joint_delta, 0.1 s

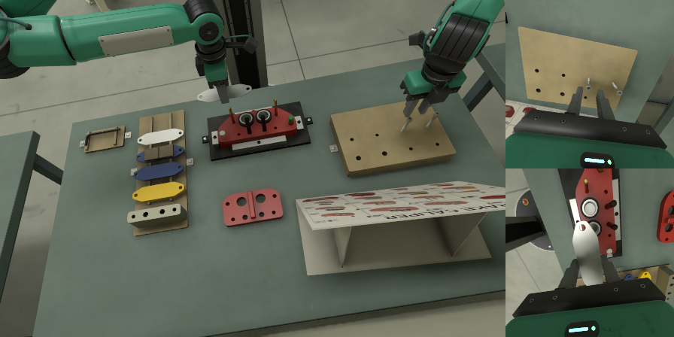R joints 78 40 -106 132 -114 79 13, 369 -129 962, 0 -1 -100, 99 -13 0, 43. L joints 87 52 -115 100 -97 64 -137, 563 317 924, 0 0 -100, 12 99 0, 27. Torso joints 763. Base. Camera 918 -126 1541, -46 2 -89, 25 96 -11

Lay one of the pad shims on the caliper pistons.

R502422519445524507518487 L500501500501501500500500 B500500500
